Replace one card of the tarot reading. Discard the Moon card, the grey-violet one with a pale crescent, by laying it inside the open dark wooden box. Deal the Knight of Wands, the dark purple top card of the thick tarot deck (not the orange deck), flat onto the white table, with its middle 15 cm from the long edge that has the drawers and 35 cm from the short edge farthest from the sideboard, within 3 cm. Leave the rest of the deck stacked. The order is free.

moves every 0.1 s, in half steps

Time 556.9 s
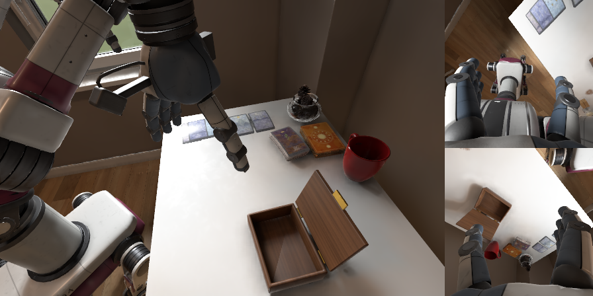C545 R482553307500600500420500560126t500425645i523574647m500574647r477574647e440511374 L414538391500600500580500440126t500576645i523426647m500426647r477426647e349498433

hold
Re485478494
R500500500e463450486
Re451432475 Le500500500
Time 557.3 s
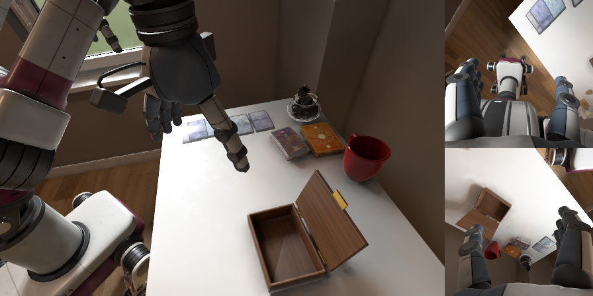C545 R482553308500600500420500560126t500425645i523574647m500574647r477574647e437506372 L414538391500600500580500440126t500576645i523426647m500426647r477426647e349498433

Re446428469
Re449430461
Re453434455
Re451436451
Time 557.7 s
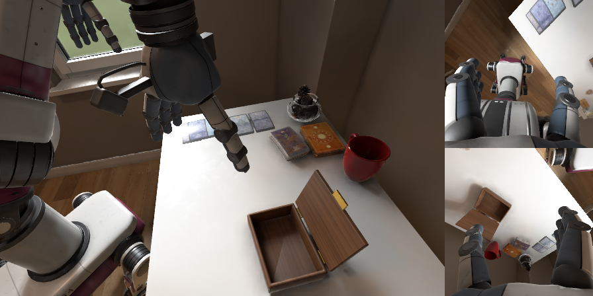C545 R482553308500600500420500560126t500425645i523574647m500574647r477574647e426491364 L414538391500600500580500440126t500576645i523426647m500426647r477426647e349498433

Rt500501500i500499500m500499500r500499500e461448455
R505504506500498500500t500510500i500490500m500490500r500490500
R513514516500494500500t500512500i500488500m500488500r500488500e499496494
R526530533500488500500t500511500i500489500m500489500r500489500e507508507
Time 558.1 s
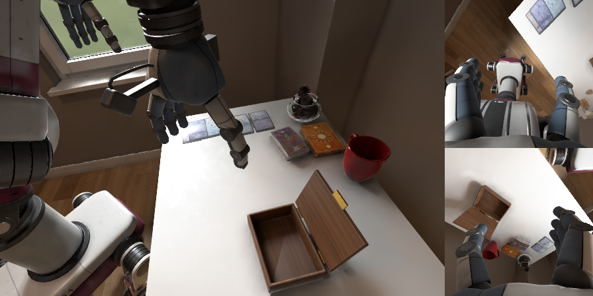C545 R483555310500600500418500558112t500434646i523563647m500563647r477563647e422485359 L414538390500600500580500440126t500576645i523426647m500426647r477426647e349498433

R539542549500482500500t500508499i500490499m500490499r500490499
R549552562500476500500t500507499i500489499m500489499r500489499
R555560571500474500500t500506500i500489500m500489500r500489500
R555564578501474498500t500507500i500488500m500488500r500488500e535560547
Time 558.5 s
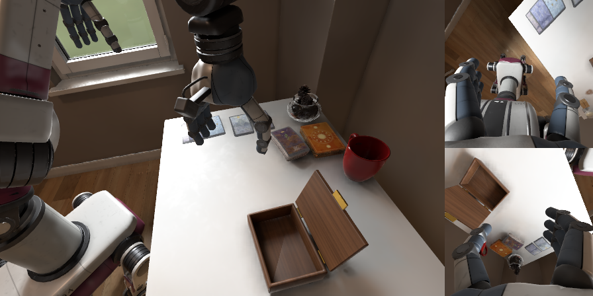C545 R492564321499600500411500545094t500441645i523553646m500553646r477553646e427490363 L414538390500600500580500440126t500576645i523426647m500426647r477426647e349498433

R553564581501472498500t500507500i500487500m500487500r500487500e536568550
R549562583501470498500t500508500i500488500m500488500r500488500e525546530
R545560586501472498500t500509500i500495500m500495500r500495500e516522512
R540558589501476498500t500510499i500495500m500495500r500495500e515516506
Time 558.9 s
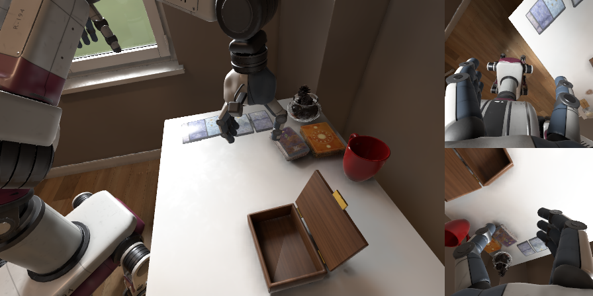C545 R504579341500600500403500524073t500449645i523540647m500540647r477540647e432500370 L414538390500600500580500440126t500576645i523426647m500426647r477426647e349498433

R535556596500478500500t500510500i500496500m500496500r500496500e515516506
R528554598501480498500t500511500e515514503
R523550599501482498500t500502500e515514503
R519548601503482500500t500501500e519514501
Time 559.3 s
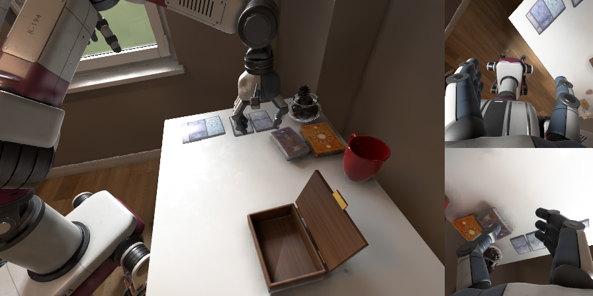C545 R510590362500600499401500510061t500458645i523537647m500537647r477537647e436504371 L414538390500600500580500440126t500576645i523426647m500426647r477426647e349498433

R517548605503482500500t500501500e516524509
R515548604501482498500t500510499i500495500m500495500r500495500
R514546605501482498500t500505500i500499500m500499500r500499500
R514546605501480498500t500506500i500497500m500497500r500497500
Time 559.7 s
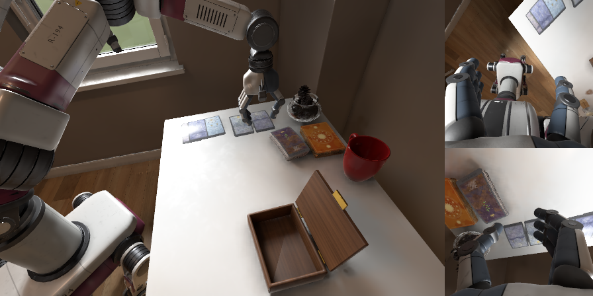C545 R513599381500600499400500499054t500462645i523534647m500534647r477534647e439512375 L414538391500600500580500440126t500576645i523426647m500426647r477426647e349498433

R514548605501480498500t500499500i500502500m500502500r500502500e526548511
R514544598503482500500t500499500e534546504
R513538590503486500500e531552505
R510532569501488498500e524550507
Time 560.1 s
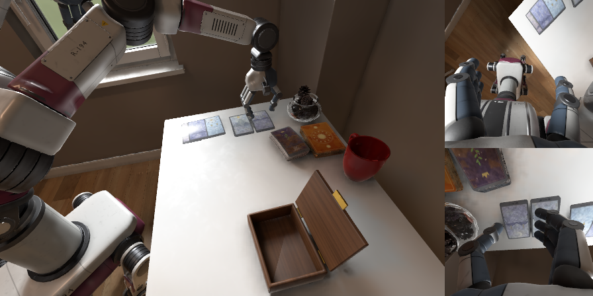C545 R516609404500600500401500485056t500462645i523536647m500536647r477536647e445523377 L414538390500600500580500440126t500576645i523426647m500426647r477426647e349498433

R508522547501492498500e518534503
R504512525e512518501
Re502506501
hold
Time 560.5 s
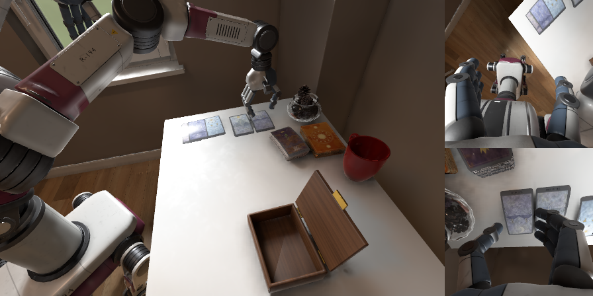C545 R516611408500600500402500482056t500462645i523536647m500536647r477536647e448528377 L414538390500600500580500440126t500576645i523426647m500426647r477426647e349498433

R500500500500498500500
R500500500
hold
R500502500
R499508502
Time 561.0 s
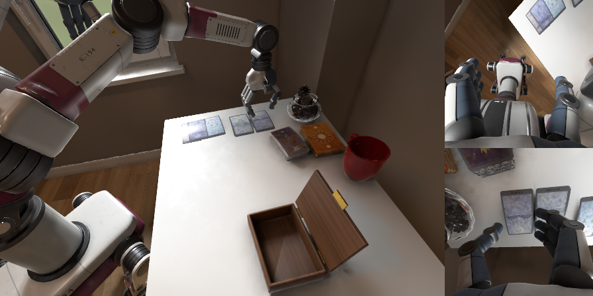C545 R516611408500600500402500481056t500462645i523536647m500536647r477536647e448528377 L414538390500600500580500440126t500576645i523426647m500426647r477426647e349498433

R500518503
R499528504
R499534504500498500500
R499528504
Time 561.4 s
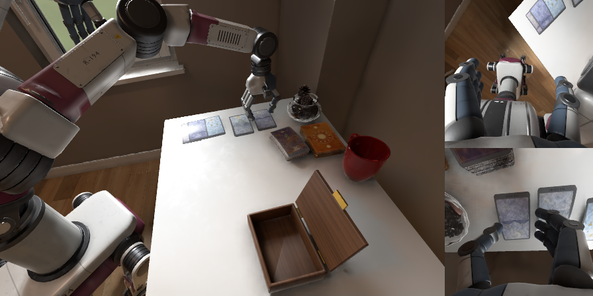C545 R516617409500600500402500481056t500462645i523536647m500536647r477536647e448532378 L414538390500600500580500440126t500576645i523426647m500426647r477426647e349498433

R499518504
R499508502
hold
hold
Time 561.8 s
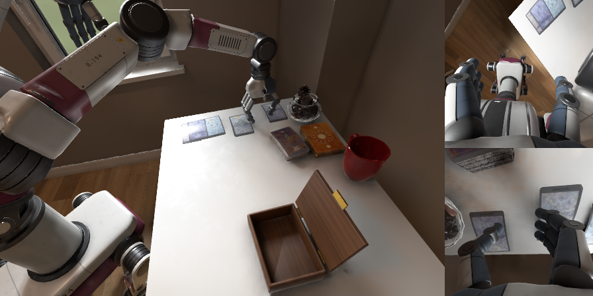C545 R516619410500600500402500481056t500462645i523536647m500536647r477536647e449533378 L414538390500600500580500440126t500576645i523426647m500426647r477426647e349498433

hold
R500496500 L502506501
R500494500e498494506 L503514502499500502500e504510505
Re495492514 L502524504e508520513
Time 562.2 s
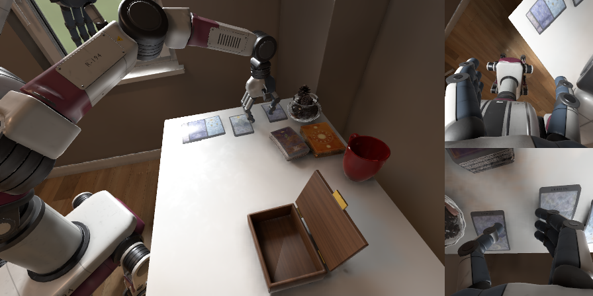C545 R516618409500600500402500481056t500462645i523536647m500536647r477536647e448532378 L414540391500600500580500440126t500576645i523426647m500426647r477426647e350499434

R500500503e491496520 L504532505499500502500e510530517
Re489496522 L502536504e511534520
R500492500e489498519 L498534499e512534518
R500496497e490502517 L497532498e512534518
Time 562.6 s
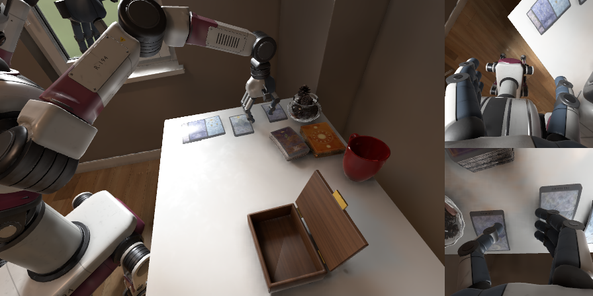C545 R516618410500600500402500481056t500462645i523536647m500536647r477536647e447532383 L414548391499600499580500440126t500576645i523426647m500426647r477426647e352506438

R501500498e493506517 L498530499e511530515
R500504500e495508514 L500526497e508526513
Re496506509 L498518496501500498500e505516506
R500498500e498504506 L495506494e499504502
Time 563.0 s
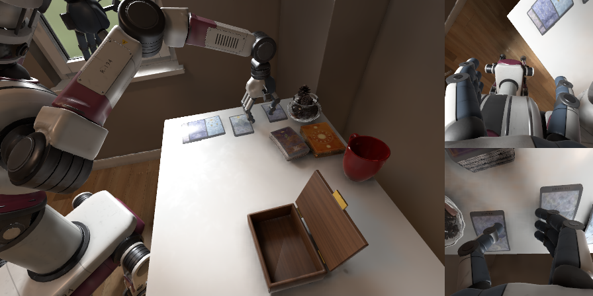C545 R516618410500600500402500481056t500462645i523536647m500536647r477536647e445533386 L414553391500600500580500440126t500576645i523426647m500426647r477426647e354511440

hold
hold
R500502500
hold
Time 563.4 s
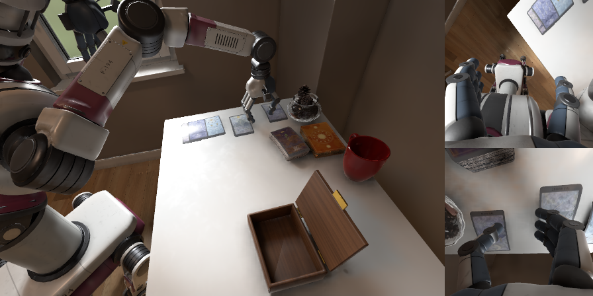C545 R516619410500600500402500481056t500462645i523536647m500536647r477536647e445534386 L414553390500600500580500440126t500576645i523426647m500426647r477426647e354511440

hold
R507504507
R515502513 L500500500
R529500525
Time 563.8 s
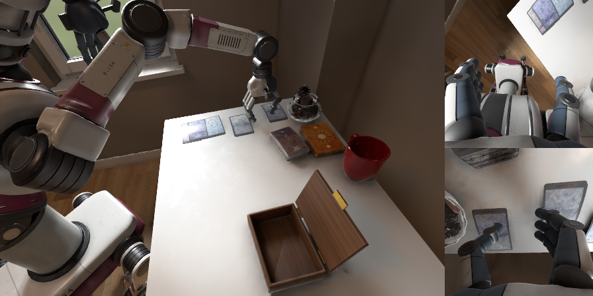C545 R518619412500600500402500481056t500462645i523536647m500536647r477536647e447535386 L414553391500600500580500440126t500576645i523426647m500426647r477426647e354511440

R540502538500502500500
R547502545
R546502542
R536502533
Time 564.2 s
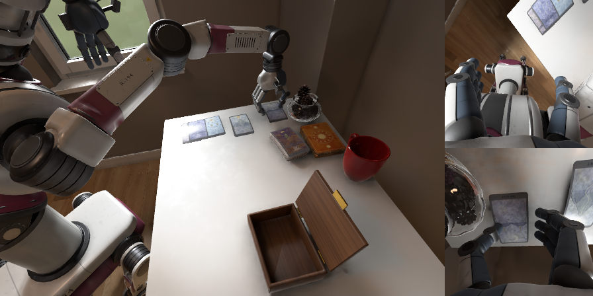C545 R527619420500600499402500482056t500462645i523536647m500536647r477536647e458545383 L414553391500600500580500440126t500576645i523426647m500426647r477426647e354511440

R522502521502502501500
R510500510
hold
hold
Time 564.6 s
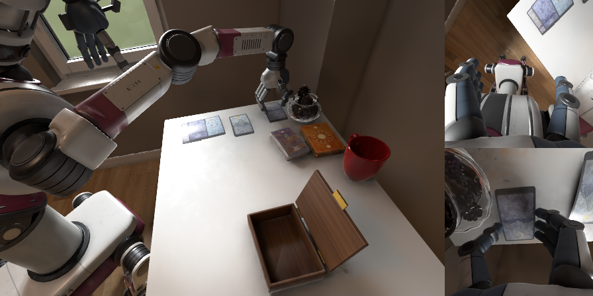C545 R529619422499600500402499482056t500462645i523536647m500536647r477536647e463551381 L414553391500600500580500440126t500576645i523426647m500426647r477426647e354511440

hold
hold
R500506503
R502510504
R502512501
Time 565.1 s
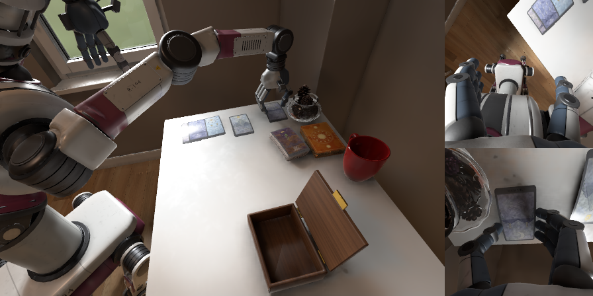C545 R530620423499600500402499482056t500462645i523536647m500536647r477536647e463551381 L414553391500600500580500440126t500576645i523426647m500426647r477426647e354511440

R500510500
R499506502
R500504500
hold
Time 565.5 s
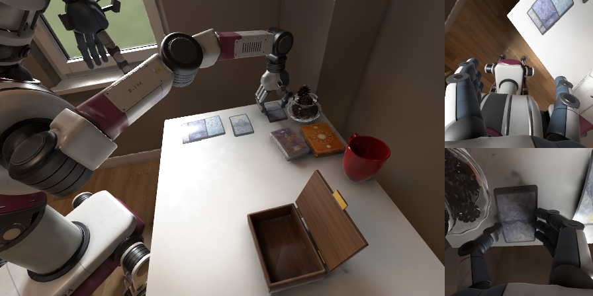C545 R530621423499600500402499482056t500462645i523536647m500536647r477536647e463552381 L414553391500600500580500440126t500576645i523426647m500426647r477426647e354511440

R500502500
hold
hold
R500500500
hold
R500502500
R500504500
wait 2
Rt500508500i500495500m500495500r500495500
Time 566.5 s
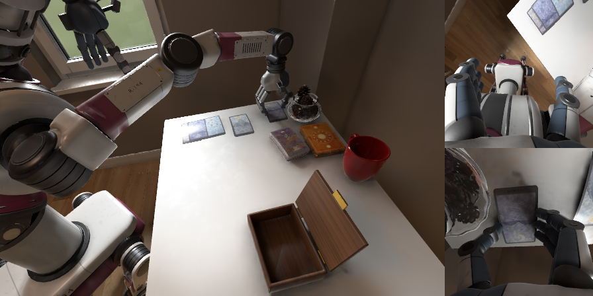C545 R530622423499600500402499482056t500462645i523536647m500536647r477536647e463553381 L414553391500600500580500440126t500576645i523426647m500426647r477426647e354511440

Rt500510500
Rt500507500r500495500
Rt500505500i500495500m500495500r500500499
Rt500501500i500499500m500499500r500499500
Rt500505499i500498500m500498500r500498500
Rt500508498i500496499m500496499r500496499
Rt500510498i500495499m500495499r500495499
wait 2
R500502500
R500500500
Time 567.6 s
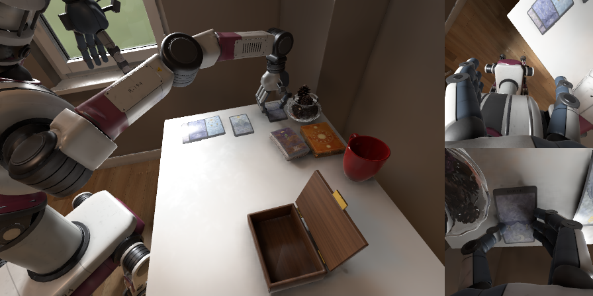C545 R530622423499600500402499482047t500468645i523533647m500532647r477533646e463552381 L414553391500600500580500440126t500576645i523426647m500426647r477426647e354511440

R497498500
R490492498
R476486495
R464484489
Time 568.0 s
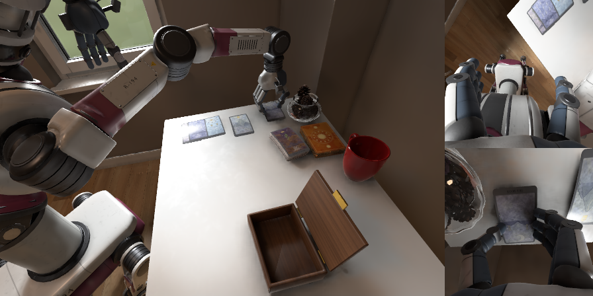C545 R526620422499600500402499482047t500468645i523533647m500532647r477533646e460549383 L414553391500600500580500440126t500576645i523426647m500426647r477426647e354511440

R453484484
R447484475e435438516
R451484475e448440505
R465488480e468454497
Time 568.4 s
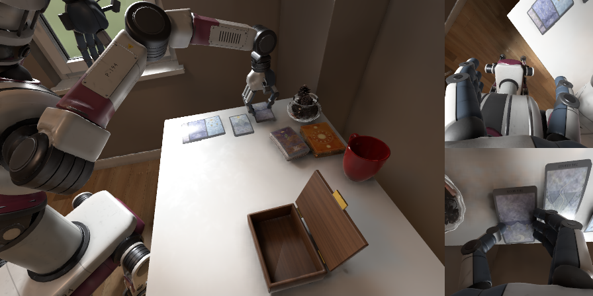C545 R516616417500600501402500482047t500468645i523533647m500532647r477533646e448536386 L414553390500600500580500440126t500576645i523426647m500426647r477426647e354511440

R481494489e485476497
R491500496
hold
hold
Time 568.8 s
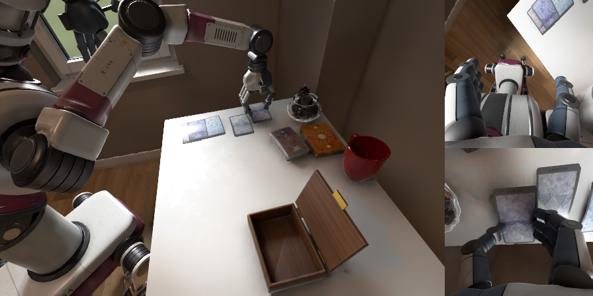C545 R514616416500600500402500482047t500468645i523533647m500532647r477533646e445533386 L414553390500600500580500440126t500576645i523426647m500426647r477426647e354511440

hold
hold
hold
R502490501501500498500 L500494497501500498500
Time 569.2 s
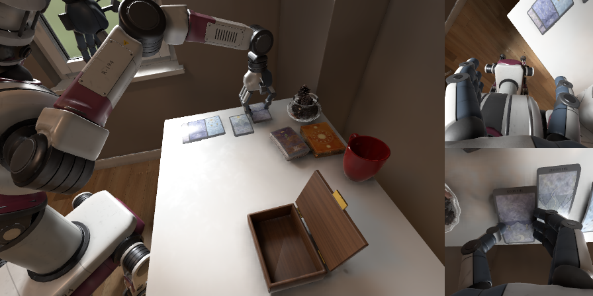C545 R514616416499600500402499482047t500468645i523533647m500532647r477533646e446533386 L414553391500600500580500440126t500576645i523426647m500426647r477426647e354511440

R502470501e498480489 L496478495e489474485
R500448500502498497500e497468480 L495458494504500498500e483456476
R498432496e497460473 L494442491e477444469
R497440498503500500500e502468472 L497446493e479448471
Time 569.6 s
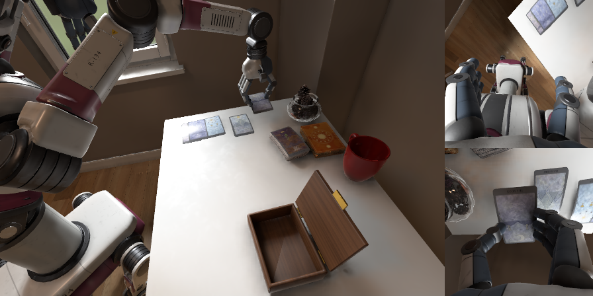C545 R514603416502600502402502482047t500468645i523533647m500532647r477533646e444527382 L413542389502600502580500440126t500576645i523426647m500426647r477426647e350503435

R500460500e507478473 L502456501e482454477
R502468501e511484474 L502462504e483458478
R500466500499500502500e514490470 L500462503e483458478
R500478500497500500500e519502469 L502472504499500502500e487464481
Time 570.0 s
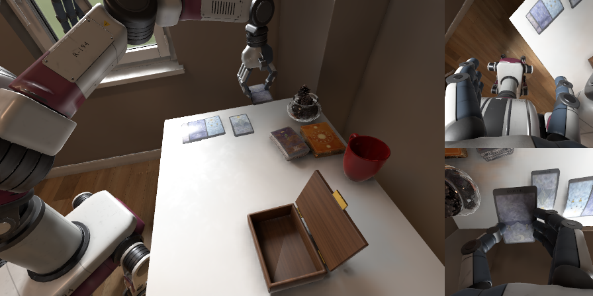C545 R514595416501600502402501482047t500468645i523533647m500532647r477533646e446523376 L413534389501600502580500440126t500576645i523426647m500426647r477426647e347493430

R502502501496500502500e521516473 L509490509496500502500e492476490
R502516501 L509504509e497496500
Le499504504
R500500503
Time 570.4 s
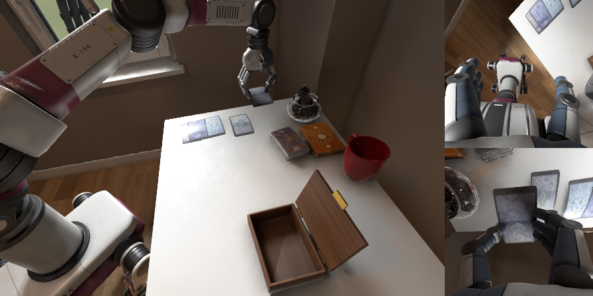C545 R514598416499600500402499482047t500468645i523533647m500532647r477533646e450526373 L414535391500600500580500440126t500576645i523426647m500426647r477426647e346491429

hold
hold
R499500487 L500500500
R497502469503500500500
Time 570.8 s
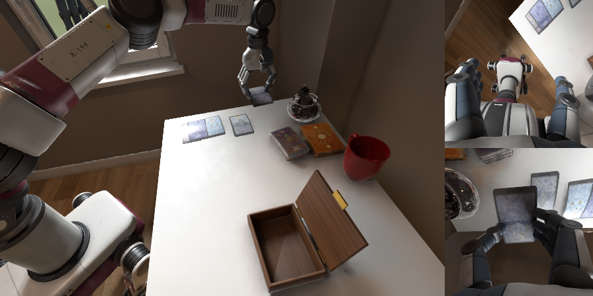C545 R514598415500600500402500482047t500468645i523533647m500532647r477533646e449524373 L414534391500600500580500440126t500576645i523426647m500426647r477426647e346491429

R494496442506500499500
R492494418507500500500
R490498400507498500500
R487500390507498500500
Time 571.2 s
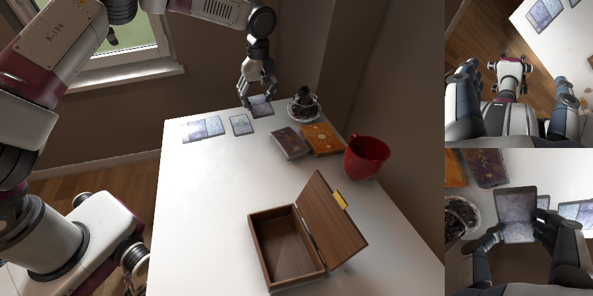C545 R512598397500600506402501481047t500468645i523533647m500532647r477533646e443511371 L414534390500600500580500440126t500576645i523426647m500426647r477426647e346491429

R486500385507500500500
R487500383507500500500e503436453
R489500384507498500500e514438446 L500500500
R487500386507498500500e518446439
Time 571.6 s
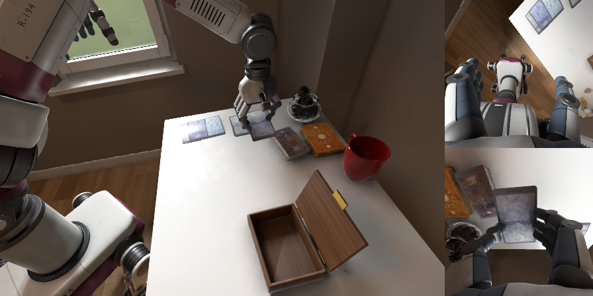C545 R510597373501599513402503480047t500468645i523533647m500532647r477533646e443497361 L414534390500600500580500440126t500576645i523426647m500426647r477426647e346491429

R487500386507500500500e521452436
R487502386507500500500e517468451
R490498385507500500500e512482469
R491498384507498500500e518496478
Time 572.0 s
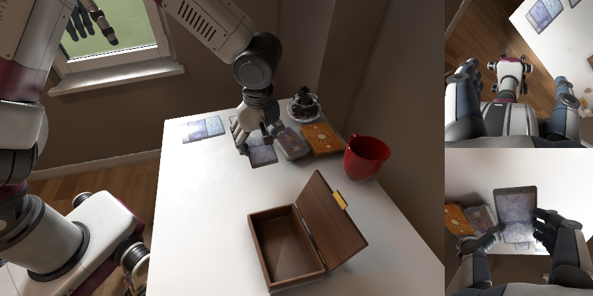C545 R507597348501598519402505481047t500468645i523533647m500532647r477533646e447489350 L414534390500600500580500440126t500576645i523426647m500426647r477426647e346491429

R497502386507498500500e526508484
R504504387507498500500e534518487
R507500385507500500500e543526484
R512500386507500500500e551528472
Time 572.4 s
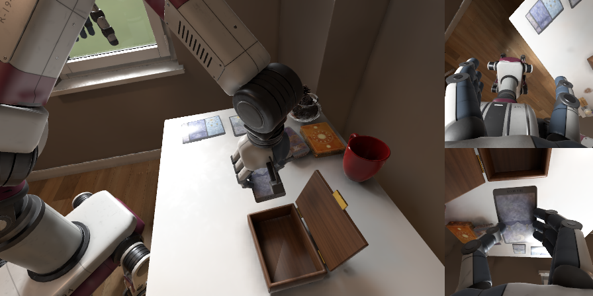C545 R508598324501597525402506480047t500468645i523533647m500532647r477533646e454492346 L414534390500600500580500440126t500576645i523426647m500426647r477426647e346491429

R518502388507500500500e558528455
R524504390507498500500e559522437
R525502398506500499500e551516431
R523502408506500499500e547528447
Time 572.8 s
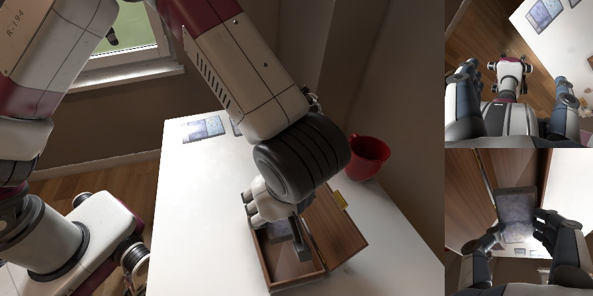C545 R512598302501595530402507480047t500468645i523533647m500532647r477533646e466497334 L414534390500600500580500440126t500576645i523426647m500426647r477426647e346491429

R516502433e536530467
R510502458502500501500
R505500482
R502498494
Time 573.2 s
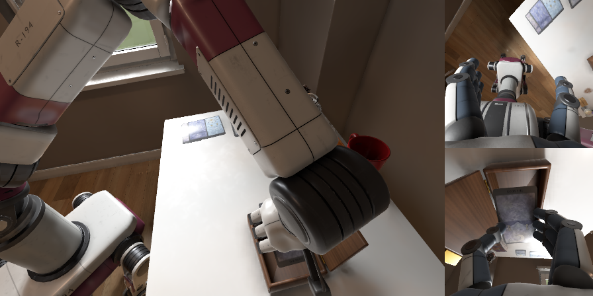C545 R514598294500595532402507480047t500468645i523533647m500532647r477533646e471501328 L414534390500600500580500440126t500576645i523426647m500426647r477426647e346491429

hold
hold
hold
hold
